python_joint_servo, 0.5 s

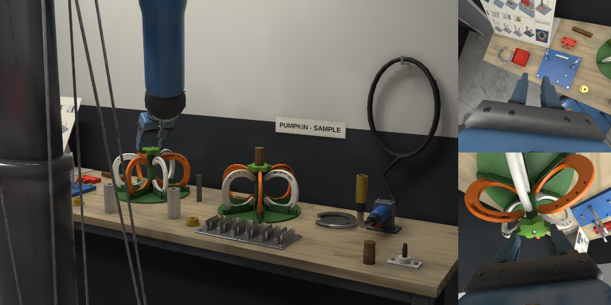R joints -27 15 79 14 -62 -25, 564 84 150, 37 43 -83, -76 66 0, 61. L joints 35 -11 142 0 -96 143, 372 417 320, 46 32 -83, 4 -94 -34, 28. Torso joints 845. Base. Camera -1178 -846 544, 91 35 -21, 36 -93 -1
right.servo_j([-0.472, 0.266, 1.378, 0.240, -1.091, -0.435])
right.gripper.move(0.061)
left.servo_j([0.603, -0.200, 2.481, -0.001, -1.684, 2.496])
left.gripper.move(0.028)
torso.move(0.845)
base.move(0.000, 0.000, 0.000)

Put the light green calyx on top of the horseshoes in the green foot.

right.servo_j([-0.472, 0.266, 1.343, 0.244, -1.058, -0.444])
right.gripper.move(0.051)
